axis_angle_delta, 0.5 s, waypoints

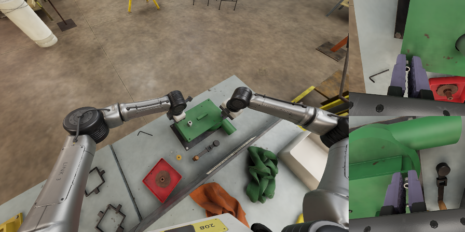R 452 -346 157, 0 0 -100, -92 -39 0, 8. L 483 -67 158, 0 0 -100, -92 -39 0, 8. Base. Camera 220 -11 754, 42 -8 -90, -18 -98 0

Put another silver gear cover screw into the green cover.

right position: 0.0 0.0 -0.4; gripper: 2.3
left position: 0.0 0.0 -0.5; gripper: 2.3
base: 0.0 0.0 0.0
